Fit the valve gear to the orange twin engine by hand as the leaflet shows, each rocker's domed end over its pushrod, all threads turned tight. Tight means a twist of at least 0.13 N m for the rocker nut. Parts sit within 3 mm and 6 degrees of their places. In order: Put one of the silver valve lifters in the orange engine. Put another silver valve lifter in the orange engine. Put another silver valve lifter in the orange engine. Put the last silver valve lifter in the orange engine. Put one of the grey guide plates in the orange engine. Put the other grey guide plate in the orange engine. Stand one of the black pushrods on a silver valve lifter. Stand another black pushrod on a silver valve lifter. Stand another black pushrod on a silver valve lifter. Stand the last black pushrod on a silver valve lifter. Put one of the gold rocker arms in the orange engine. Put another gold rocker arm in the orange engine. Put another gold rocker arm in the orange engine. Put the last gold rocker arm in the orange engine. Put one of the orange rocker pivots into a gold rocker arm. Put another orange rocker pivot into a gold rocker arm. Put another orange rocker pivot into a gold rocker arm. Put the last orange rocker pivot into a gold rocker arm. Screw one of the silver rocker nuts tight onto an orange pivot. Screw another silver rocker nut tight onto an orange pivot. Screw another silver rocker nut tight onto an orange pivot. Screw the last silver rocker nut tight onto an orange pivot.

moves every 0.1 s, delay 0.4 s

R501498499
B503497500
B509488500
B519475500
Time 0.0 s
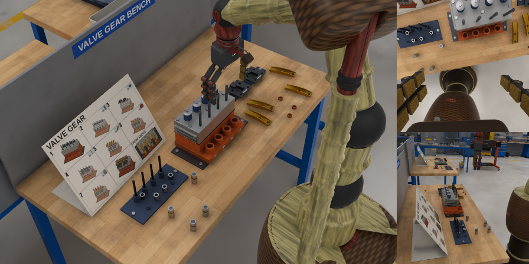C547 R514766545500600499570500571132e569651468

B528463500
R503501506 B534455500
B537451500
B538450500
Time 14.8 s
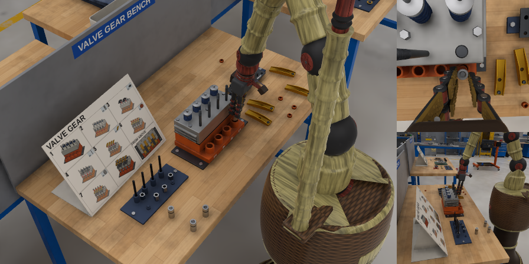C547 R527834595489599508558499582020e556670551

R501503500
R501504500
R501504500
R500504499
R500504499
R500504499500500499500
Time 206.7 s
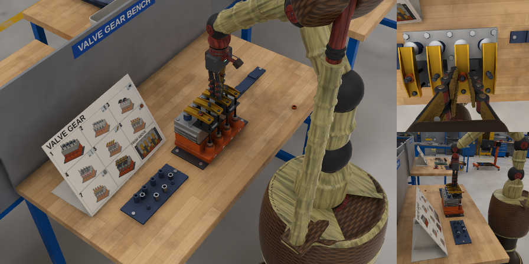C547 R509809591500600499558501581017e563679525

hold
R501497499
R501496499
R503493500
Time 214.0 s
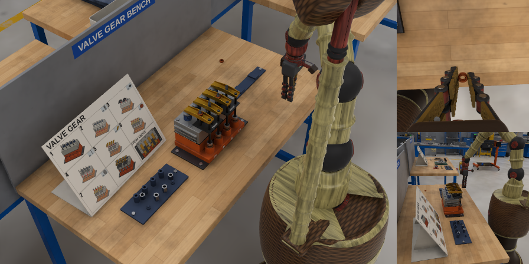C547 R576837621500600501558499582018e582690550

R458465471
R456467472
R455470471498500501500
R453473472
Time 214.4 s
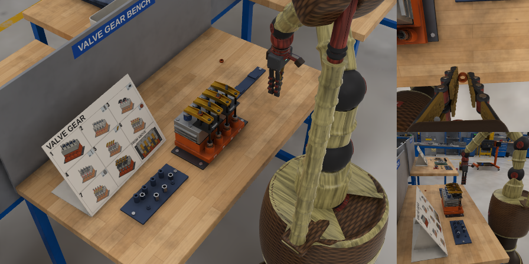C547 R563824612501600501558499582018e578681535

R451476473
R449481474
R447485475
R446490477
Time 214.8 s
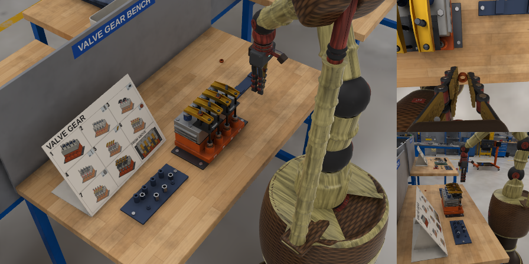C547 R544809599501600501558499582018e576676522

R446496479
R452502483
R461505487
R473505492
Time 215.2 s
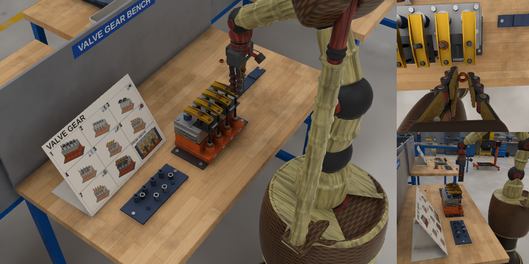C547 R524801589501600500558499582018e573675516

R486503496
R495501499
hold
hold
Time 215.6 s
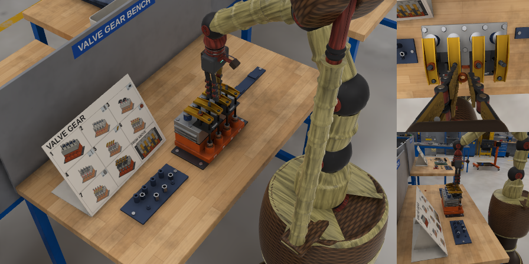C547 R506801582501600500558499582018e566676518

hold
hold
hold
R502499501
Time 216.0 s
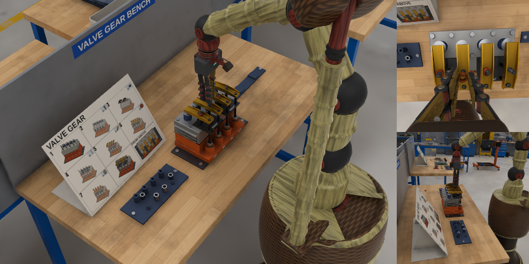C547 R500803580500600499558500582018e564677519

hold
hold
R502498500
hold
hold
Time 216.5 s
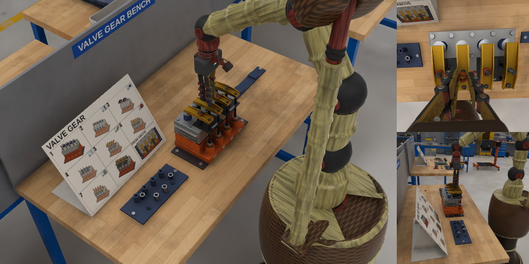C547 R500803580500600499558500582018e564677519

R502500500
R502502500
R502504499
R502504499
R502504499
R502504500
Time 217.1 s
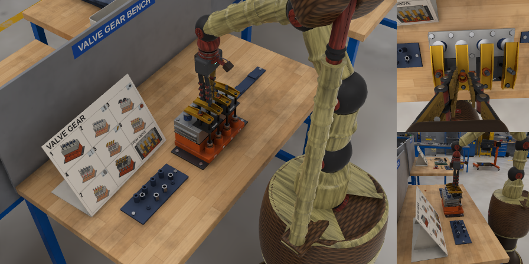C547 R501803581500600499558500582018e564677519

R501504500
R501504500
R501504500
R502504500
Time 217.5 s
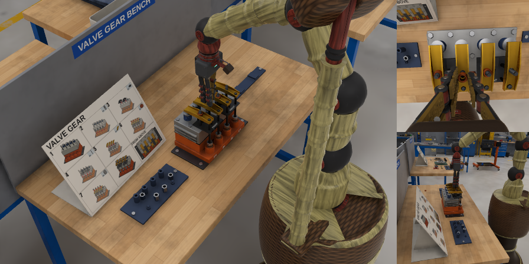C547 R501805580500600499558500582018e563677519

R502502499
hold
hold
hold
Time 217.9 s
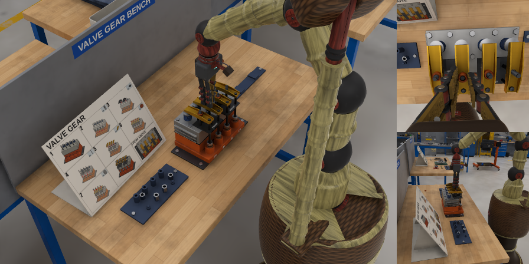C547 R501808580501600499558500582018e562678520

hold
R502499500499500500515
hold
hold
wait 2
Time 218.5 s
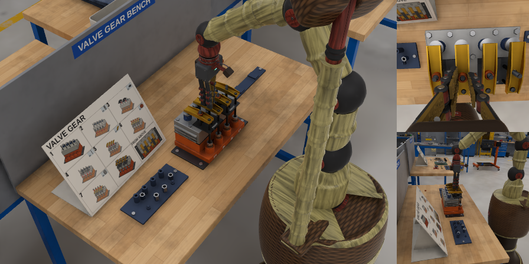C547 R501809580500600499558500582018e562678520

R501498500
hold
hold
hold
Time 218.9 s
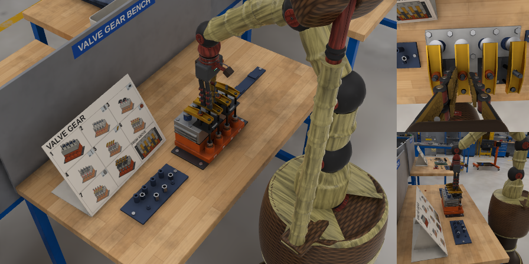C547 R501809580500600499558501582021e562678521

R501497500
R501494500
R502487503
R504480507
R508480521
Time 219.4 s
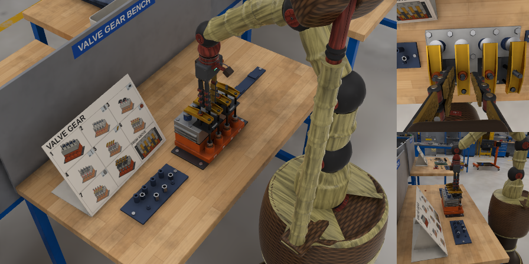C547 R501809580501600499558501582033e562678521

R512485536501501500500
R515494549
R515499555501501501500
R516504556502502502500
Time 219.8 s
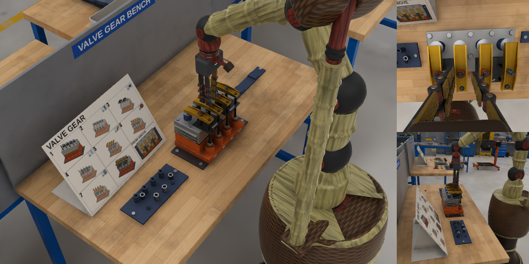C547 R501805581500600499558501582033e563677520

R517506556503502502500
R517508555503502502500
R515511555503502502500
R512515555503503502500
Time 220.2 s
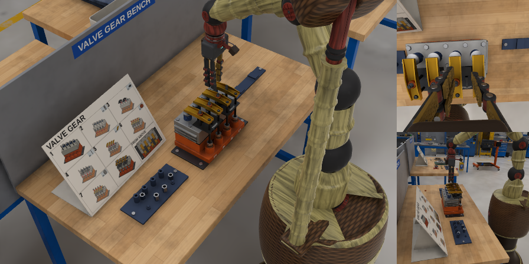C547 R506802602499600499559501581033e562679528

R510518554503503502500
R508521553503503503500
R506523553503502503500
R505524552504502502500
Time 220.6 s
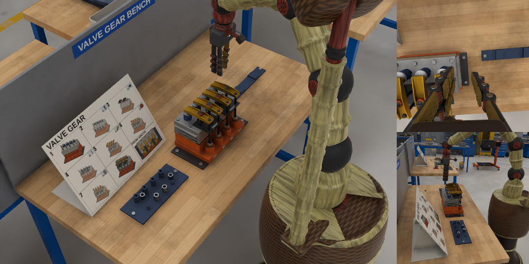C547 R511806625496600502561501579033e561685541

R503526551504503502500
R502527550504503502500
R502528549503503502500
R501529549503502502500
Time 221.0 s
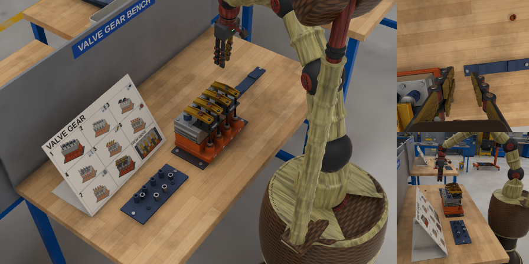C547 R514815647493600504564502577033e559694557

R500530548504502503500
R499531548504502502500
R498532546503502502500
R497531545503502502500
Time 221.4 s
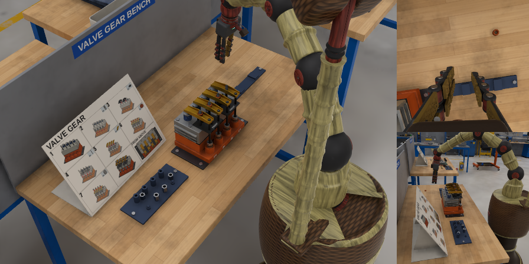C547 R515825665491599507567501574033e557708572

R498531543
R498525536
R497520526
R497511515
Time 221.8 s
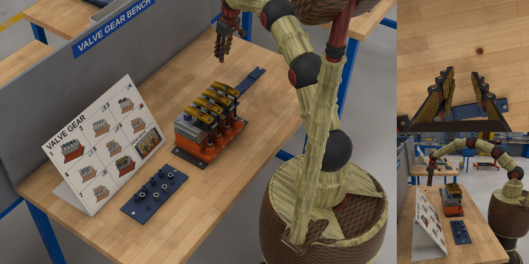C547 R514840687488599510569501572033e555726586

R498505506
R499499501
R500498499
hold
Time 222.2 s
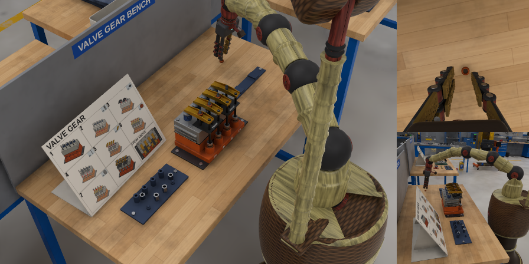C547 R513850701488599511569501572033e554747597

hold
hold
hold
hold
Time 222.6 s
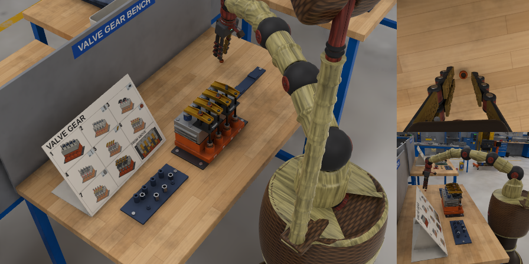C547 R513851702487598512569500572033e554751598

R499497496
hold
R499497496
hold
hold
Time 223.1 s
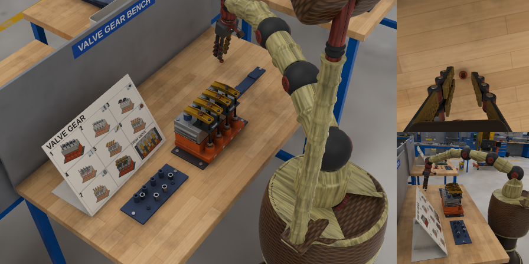C547 R513851702487598512570500572033e554751598

hold
R500502500
R500507501
R500512501
R500513501
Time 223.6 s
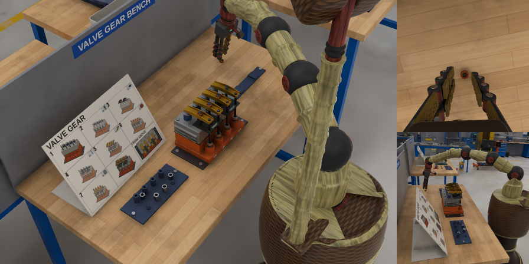C547 R513851702487598512570500572033e554750597

R500511500
R501509499
hold
hold
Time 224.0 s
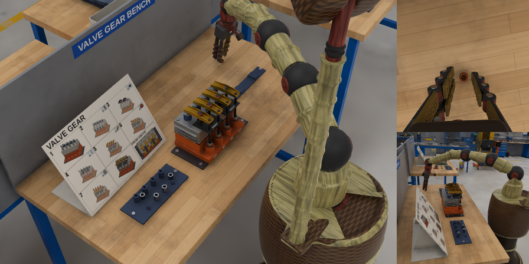C547 R513854703487599512569500572033e554754598

hold
hold
hold
R500499498500500500477
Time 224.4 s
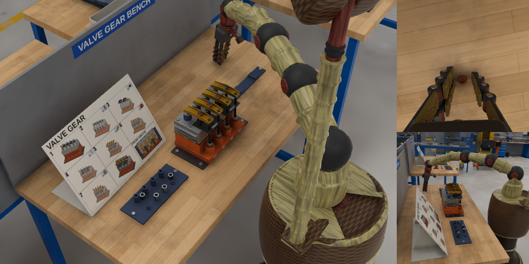C547 R513858703487598512569500572033e553757599

hold
hold
hold
hold
hold
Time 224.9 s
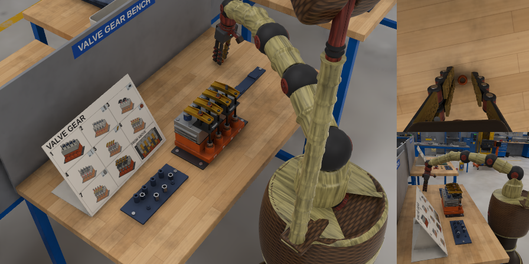C547 R513858703487598512570500572033e553757599

hold
hold
hold
hold
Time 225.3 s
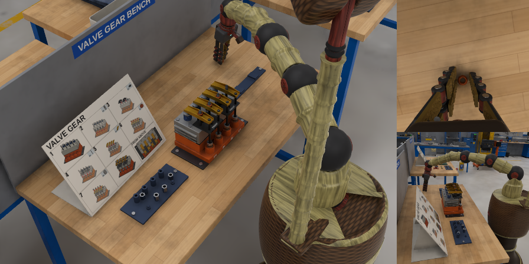C547 R513858703487598512570500572024e553758599

R500496497
R500494497
R501490492
R501485484
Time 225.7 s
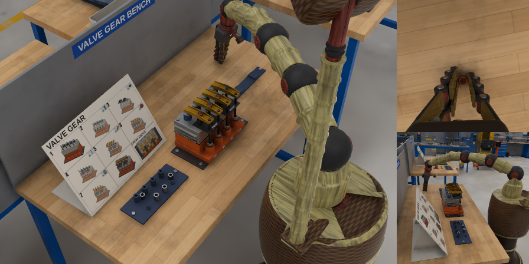C547 R513858703487598512570500572018e553758599

R502477474
R502469464
R502465456500499500500
R502464452499498499500
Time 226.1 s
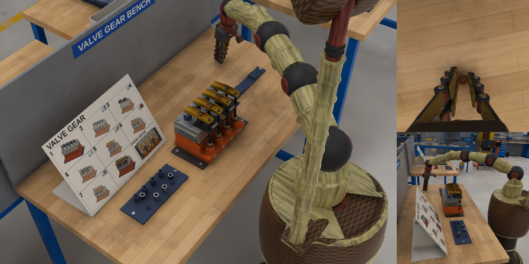C547 R513857703487598512570500572018e553755599

R502465451499497499500
R502467451498497499500
R501468450498497500500
R500468449498497500500
